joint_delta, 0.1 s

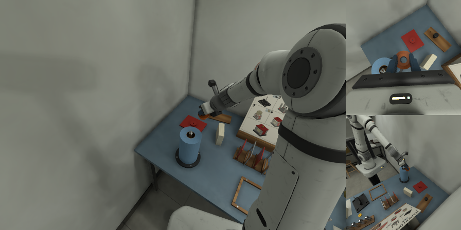R joints -14 17 121 53 20 103, 565 190 305, 40 38 -83, 70 -71 1, 31. Torso joints 595. Base. Camera 1 174 829, 67 21 -71, 30 -95 0

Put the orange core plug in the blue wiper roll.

R464461558537505439492 B500500500
